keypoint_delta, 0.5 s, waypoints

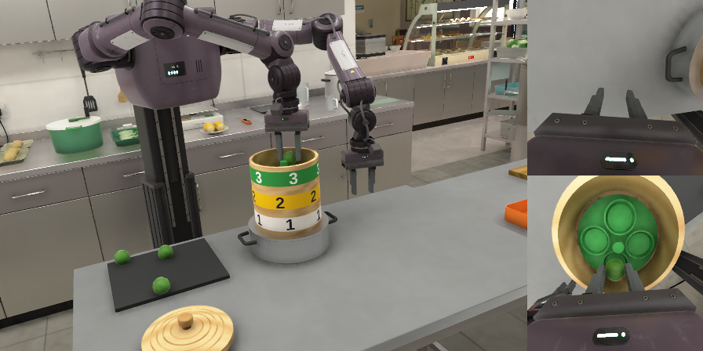R 41 338 1114, 0 100 0, -97 0 22, 36. L 252 480 1188, 0 100 0, -99 0 -11, 40. Base. Camera 584, -3 33 94, 100 8 0

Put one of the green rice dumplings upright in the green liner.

R500516502496500501504500499 L500500500500500500500500500 B501500500
